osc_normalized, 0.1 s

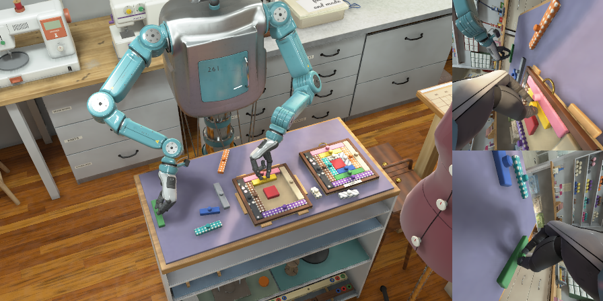R 493 -381 38, 0 -58 -82, 100 0 0, 2, tips 15 33 125, 16 57 126, 7 44 69. L 487 19 44, 54 -1 -84, 2 100 0, 4, tips 15 -34 125, 15 -60 126, 7 -45 65. Base. Camera 1480 -440 1293, -67 21 -71, 34 94 -3

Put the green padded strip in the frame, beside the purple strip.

[0.000, 0.000, 0.000, 0.000, 0.000, 0.000, 1.00, 0.000, 0.000, 0.000, 0.000, 0.000, 0.000, 0.000, 0.000, -0.008, 0.000, 0.000, 0.000, 0.000, 0.000, 0.000, 0.90, 0.000, 0.000, 0.000, -0.001, -0.006, -0.001, 0.000, 0.000, 0.000, 0.000, 0.000, 0.000]
